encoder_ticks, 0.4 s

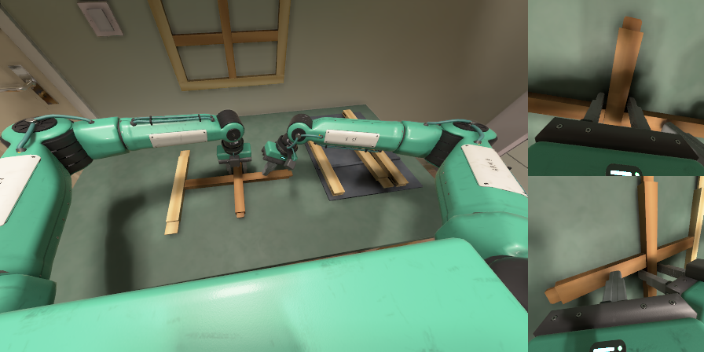R joints 77 44 -90 110 -89 59 63, 529 -78 833, 0 49 -87, 0 87 49, 0. L joints 87 21 -99 97 85 -80 76, 560 26 818, 1 1 -100, -2 -100 -1, 44. Torso joints 561. Base. Head -9 53. Camera 128 -12 1343, 60 -9 -80, -15 -99 0
2924,2543,1027,3305,1031,2715,2766,0,3033,2284,918,3147,3010,1134,2910,44,561,0,0,2048,1951,2648

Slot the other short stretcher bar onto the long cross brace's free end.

2961,2571,1039,3316,1066,2770,2751,11,3064,2293,932,3182,3033,1113,2931,20,564,0,0,2048,1951,2648
